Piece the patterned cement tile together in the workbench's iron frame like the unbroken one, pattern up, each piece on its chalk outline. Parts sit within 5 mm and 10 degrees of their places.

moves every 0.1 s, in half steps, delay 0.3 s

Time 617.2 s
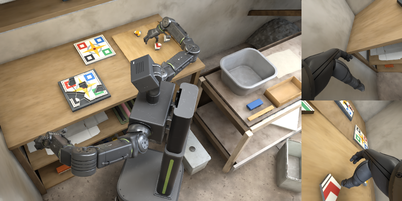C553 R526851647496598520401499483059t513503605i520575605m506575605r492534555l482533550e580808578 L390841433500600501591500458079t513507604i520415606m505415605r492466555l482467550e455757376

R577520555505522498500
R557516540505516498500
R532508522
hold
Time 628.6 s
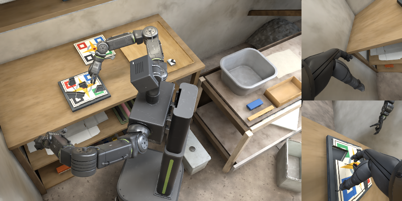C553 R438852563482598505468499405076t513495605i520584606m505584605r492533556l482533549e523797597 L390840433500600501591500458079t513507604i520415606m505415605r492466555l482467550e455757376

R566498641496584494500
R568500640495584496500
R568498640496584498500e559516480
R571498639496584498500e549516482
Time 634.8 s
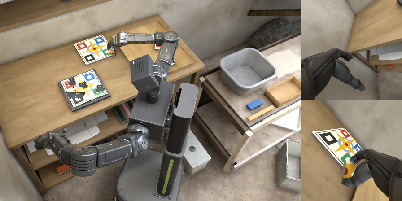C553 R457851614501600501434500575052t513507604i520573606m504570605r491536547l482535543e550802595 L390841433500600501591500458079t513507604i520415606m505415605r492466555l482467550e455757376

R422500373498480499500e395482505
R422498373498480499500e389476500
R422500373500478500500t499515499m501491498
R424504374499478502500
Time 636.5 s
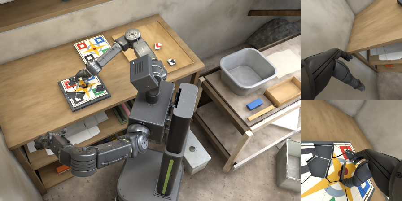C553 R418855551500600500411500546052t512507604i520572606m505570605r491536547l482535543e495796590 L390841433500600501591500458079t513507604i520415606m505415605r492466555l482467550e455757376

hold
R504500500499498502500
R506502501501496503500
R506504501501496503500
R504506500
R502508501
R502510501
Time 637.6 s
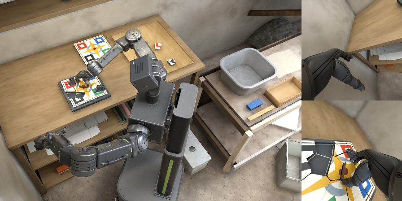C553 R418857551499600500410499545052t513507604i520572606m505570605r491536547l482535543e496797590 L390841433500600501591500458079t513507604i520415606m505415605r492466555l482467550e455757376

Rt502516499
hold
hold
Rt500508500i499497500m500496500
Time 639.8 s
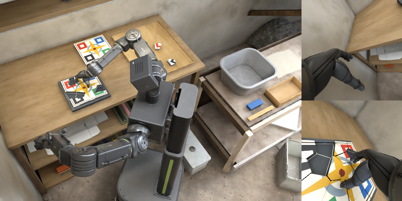C553 R418857551499600500411499545067t513499605i520579606m505579606r491534554l482533548e496797590 L390841433500600501591500458079t513507604i520415606m505415605r492466555l482467550e455757376

R518482494500484500500l501500501
R528484490500472500500
R541486485501458498500
R554492482501446498500
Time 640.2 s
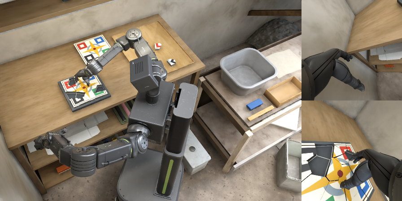C553 R418854551499600500410500543067t513499605i520579606m505579606r491534555l482533549e497796591 L390841433500600501591500458079t513507604i520415606m505415605r492466555l482467550e455757376

R561496478500438500500e567498520
R567498476498434499500
R567498476498430499500
R565498476498432499500
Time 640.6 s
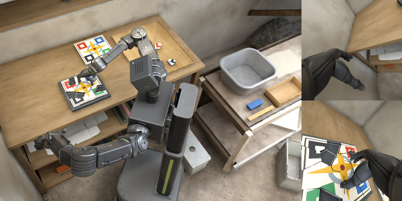C553 R425851548500600500402500521067t513499605i520579606m505579606r491534555l482533550e504796594 L390841433500600501591500458079t513507604i520415606m505415605r492466555l482467550e455757376

R560498478500438500500
R549500482500450500500
R539500486498462499500
R525500491498474499500
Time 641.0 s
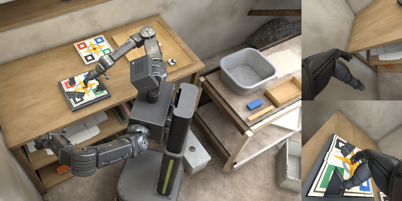C553 R437851544500600500402500479067t513499605i520579606m505579606r491534555l482533550e517796597 L390841433500600501591500458079t513507604i520415606m505415605r492466555l482467550e455757376

hold
hold
R503500499
hold
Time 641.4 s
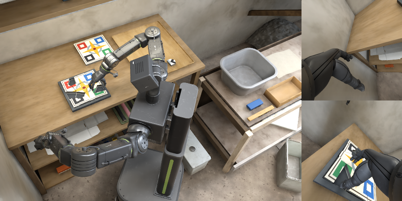C553 R444851541500600500411500454067t513499605i520579606m505579606r491534555l482533550e524797597 L390841433500600501591500458079t513507604i520415606m505415605r492466555l482467550e455757376

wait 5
Rt504503501i500503499
Rt526518500i500514496m500508500r500499506l500500501
Rt545540489i501526489m500523498r499505527l500499511
Rt543560473i502533482m499540487r495539545l494517533
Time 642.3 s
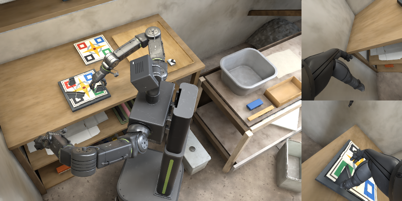C553 R444851541500600500412500452067t513499605i520579606m505579606r491534555l482533550e524797597 L390841433500600501591500458079t513507604i520415606m505415605r492466555l482467550e455757376

Rt517567461i502528480m499536485r494577529l484552532
Rt491554466i501516486m499523486r495578503l483569510
Ri500508492m500510492l487553492
Rt488511494i499500501m500503497l496522488
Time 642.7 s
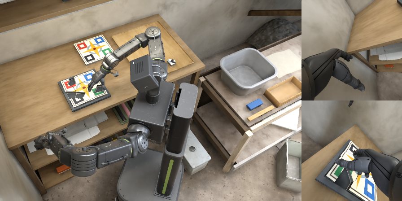C553 R444851541500600500412500452052t562545590i522609593m504610600r489551595l481538573e524797598 L390841433500600501591500458079t513507604i520415606m505415605r492466555l482467550e455757376

Rt496496504i494481516m499482511r500497502
Rt495482510i491453526m499442513r502464514l502483510
Rt487471511i494432520m501417486r505428499l510449507
Rt477463503i498440507m502433463r506427468l515436483
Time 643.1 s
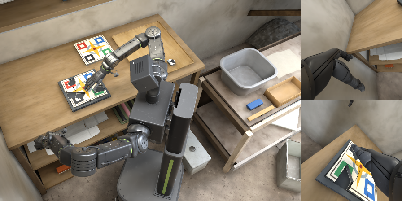C553 R444851541500600500412500452024t549586563i522619583m504625590r485616587l465599576e524797598 L390841433500600501591500458079t513507604i520415606m505415605r492466555l482467550e455757376

Rt476467495m503468460r504454459l512453465
Rt482477495i500485497m501493479l508482467
Rt491489498i500493498r501498490
Rt498497499r500499495
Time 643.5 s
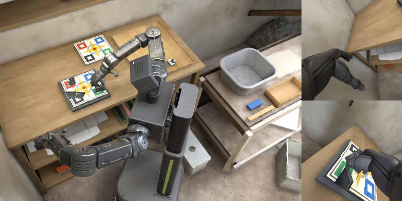C553 R444851541500600500412500452000t532554573i514550607m505539575r491538577l476539575e524797597 L390841433500600501591500458079t513507604i520415606m505415605r492466555l482467550e455757376

R501508503t499499499i500498499r500500496
R500526511t499499499r500501497
R499540513t499499499r500501498
R501540509t499500499
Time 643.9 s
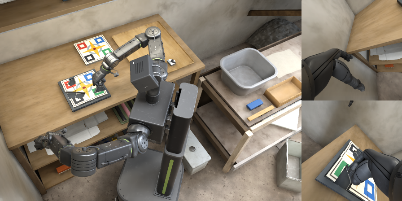C553 R444851541500600499412500452000t520538569i514540605m505536563r492533558l481532551e524797597 L390841433500600501591500458079t513507604i520415606m505415605r492466555l482467550e455757376

R501532503i500501500
R502522501i500501500
R503514499
R502506494i500501500
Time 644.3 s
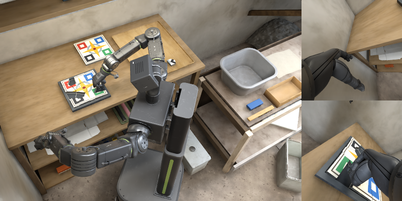C553 R444858543500600499412500452000t519537568i515538604m505536563r492534556l481532551e524799598 L390841433500600501591500458079t513507604i520415606m505415605r492466555l482467550e455757376

R504502491i499503501
R505500489
R504500491
R503498493
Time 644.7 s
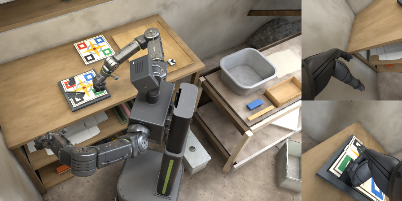C553 R444860543500600499412500452000t518537568i515538604m505536563r492534556l481532551e523800597 L390841433500600501591500458079t513507604i520415606m505415605r492466555l482467550e455757376

R502498494
hold
R503498499
R502496501
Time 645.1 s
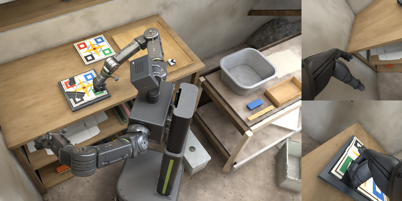C553 R445860541500600500412500452000t518537568i515539604m505536563r492534556l481532551e523800597 L390841433500600501591500458079t513507604i520415606m505415605r492466555l482467550e455757376

R501488503
R501478503
R501464503
R501446503
R502448501
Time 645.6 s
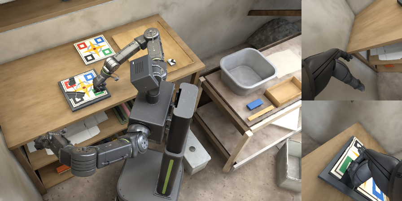C553 R445860541500600500412500452000t518537568i515539604m505536563r492534556l481532551e523800597 L390841433500600501591500458079t513507604i520415606m505415605r492466555l482467550e455757376

R503466499
hold
hold
hold
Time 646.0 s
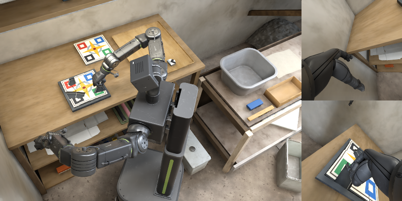C553 R444852542500600499412500452000t518537568i515539604m505536563r492534556l481532551e525798598 L390841433500600501591500458079t513507604i520415606m505415605r492466555l482467550e455757376

hold
Rt499501506i499508502m500500503
Rt498494523i499521504m499504518
Rt496474535i501538502m499523536
Rt495455529i505542499m500544538
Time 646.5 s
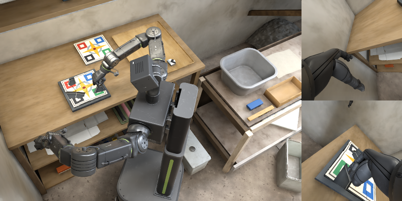C553 R444850542500600500412500452000t518537568i515540604m505536563r492534556l481532551e525798598 L390841433500600501591500458079t513507604i520415606m505415605r492466555l482467550e455757376

Rt497458515m501547524l501500500
Rt499475502i504518496m501533508
Rt500490498i502507498m501516500
hold
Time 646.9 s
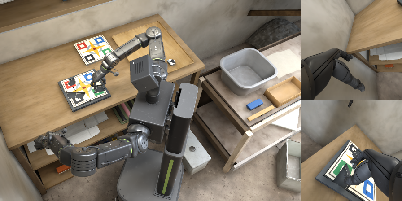C553 R444850542500600500412500452052t513507604i516578607m504565603r492534556l481532551e525798598 L390841433500600501591500458079t513507604i520415606m505415605r492466555l482467550e455757376

hold
B501502498
B503511488
B508525472
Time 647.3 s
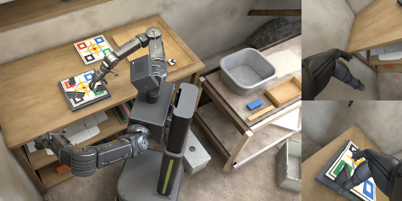C553 R444850542500600500412500452081t513490603i519589604m505589605r492534556l482533551e525798598 L390841433500600501591500458079t513507604i520415606m505415605r492466555l482467550e455757376

B513538457
B517547447
B518551443
B517549445
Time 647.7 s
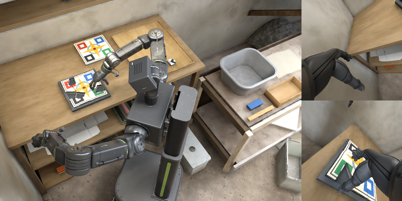C553 R446850541500600499410499457081t513490603i519589604m505589605r492534556l482533551e527798593 L385840436500600500588500453079t513507604i520415606m505415605r492466555l482467550e448757374

B514541454
B510528468
B505513485
hold
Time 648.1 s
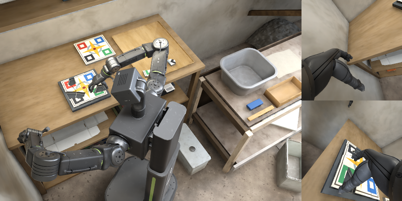C553 R445850535500600500404500473081t513490603i519589604m505589605r492534556l482533551e535798574 L368841441501600501579500439079t513507604i520415606m505415605r492466555l482467550e421757372

hold
hold
hold
hold
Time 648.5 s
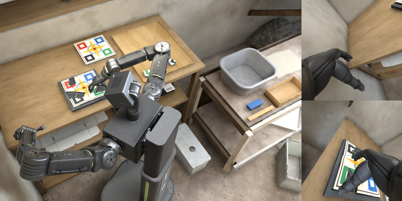C553 R445850535500600499403500477081t513490603i519589604m505589605r492534556l482533551e538798567 L364840444500600501576500435079t513507604i520415606m505415605r492466555l482467550e411757372

hold
hold
hold
R517502522500514500500t500508501i500496501m500496500
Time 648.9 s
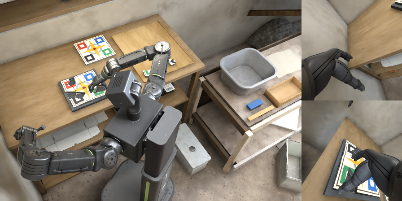C553 R445850535500600500403500477081t513490603i519589604m505589605r492534556l482533551e537798567 L364841444501600501576500435079t513507604i520415606m505415605r492466555l482467550e411757372

R532504546500530500500i500495501m500495500
R559504580500552500500i500494501m500495500
R581502600500568500500i501496500m500495500
R599500608500578500500t500504501i500499500m500498500l500500499
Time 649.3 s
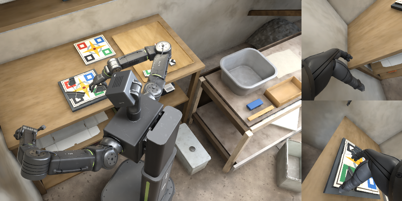C553 R446851537500600499402500482081t513493604i519586605m505588605r492534556l482533551e538798567 L364841444500600501576500435079t513507604i520415606m505415605r492466555l482467550e411757372

R609500606503580499500t500500501i500499500m500497500
R617500598503580499500e601522432
R623500590501582498500t500499500e596524428
R628498581501582498500e584522425
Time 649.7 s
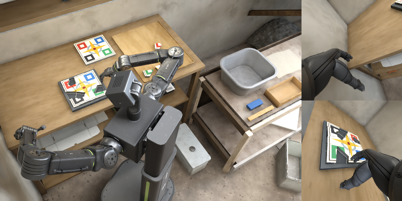C553 R461851555499600499403500523071t513499605i520582606m505583605r492534556l482533550e556801561 L364840444500600501576500435079t513507604i520415606m505415605r492466555l482467550e411757372

R634500573501582498500e577520422
R639504562501582498500e570520419
R641512552501580498500
R635520540501574498500e551498426
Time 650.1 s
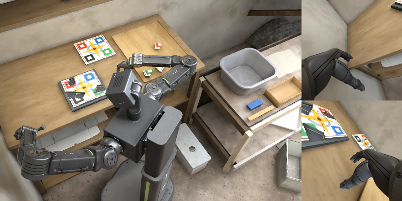C553 R483851571499600499426500567070t513498605i520581606m505581605r492534555l482532550e574805548 L364841444500600501576500435079t513507604i520415606m505415605r492466555l482467550e411757372

R623522529501566498500e540486437
R597520518501552498500e529484452
R571516511501538498500e518482468
R541510505501522498500e509484484
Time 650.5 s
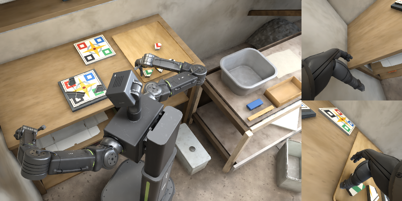C553 R507854581499600499466500594070t513498605i520581606m505581605r492534555l482532550e586807533 L364841444500600501576500435079t513507604i520415606m505415605r492466555l482467550e411757372

hold
hold
hold
hold
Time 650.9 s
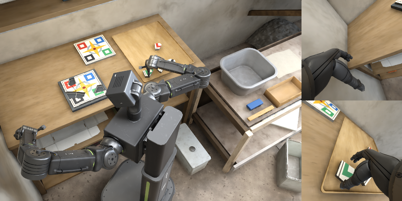C553 R519857583499600500487500599070t513498605i520581606m505581605r492534555l482532550e590804526 L364841444500600501576500435079t513507604i520415606m505415605r492466555l482467550e411757372

hold
hold
R499498497
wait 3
R503510499t500501500i500498500m500497500
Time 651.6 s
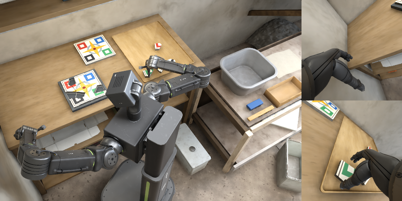C553 R519857583500600500488500599070t513498605i520581606m505581605r492534555l482532550e590804526 L364841444500600501576500435079t513507604i520415606m505415605r492466555l482467550e411757372

R502520501t500504500i500496500m500495500
R500526500m500495500
R501526498t500503500i500496500m500495500
R501518498t500503500i500496500m500495500
R503510499t500503500m500495500
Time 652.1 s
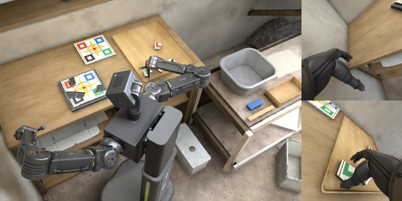C553 R519858583500600500488500599067t513499605i520579606m505579605r492534555l482532550e590804527 L364841444500600501576500435079t513507604i520415606m505415605r492466555l482467550e411757372

Ri500496500m500495500
R501502498t500503500i500496500m500495500
Rt500503500m500495500
Ri500496500m500501500
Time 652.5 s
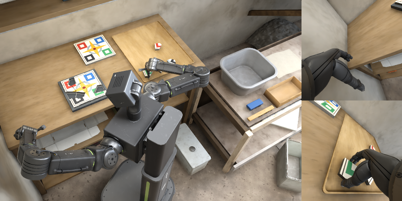C553 R519862583500600500488500599057t513503605i519574606m505573605r492534555l482532550e589804527 L364841444500600501576500435079t513507604i520415606m505415605r492466555l482467550e411757372

Rt499498500i500496500m500501500
Ri500496500
Rt500501500i500501500m500499500
Rt500508500i500498500m500496500r500500499
